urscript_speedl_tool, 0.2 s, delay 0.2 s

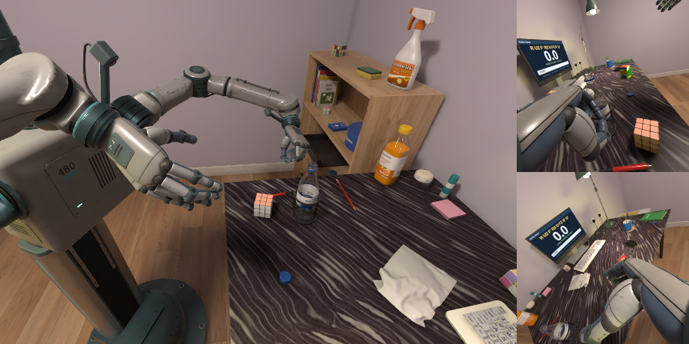R -86 232 327, 67 51 54, 47 27 -84, 93, tips 15 -10 122, 21 103 119, 4 105 123, -13 105 119, -28 101 98. L 107 478 672, -27 86 -44, -53 25 81, 0, tips 17 -41 103, 20 -53 102, 7 -33 73, -8 -29 66, -17 -31 58. Camera 623, 1 60 80, 100 -2 0

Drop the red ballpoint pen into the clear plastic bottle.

speedl(in_tool([0.000, 0.000, 0.000, 0.00, 0.00, 0.00]), a=5) # right
rq_move(0) # right
set_thumb([0.000, 0.000, 0.000]) # right
set_index([0.000, 0.000, 0.000]) # right
set_middle([0.000, 0.000, 0.000]) # right
set_ring([0.000, 0.000, 0.000]) # right
set_little([0.000, 0.000, 0.000]) # right
speedl(in_tool([-0.021, 0.022, 0.057, -0.19, -0.25, 0.14]), a=5) # left
rq_move(244) # left
set_thumb([-0.001, 0.047, 0.007]) # left
set_index([-0.008, -0.061, 0.015]) # left
set_middle([0.000, -0.007, 0.030]) # left
set_ring([-0.001, -0.005, 0.023]) # left
set_little([-0.004, -0.004, 0.024]) # left
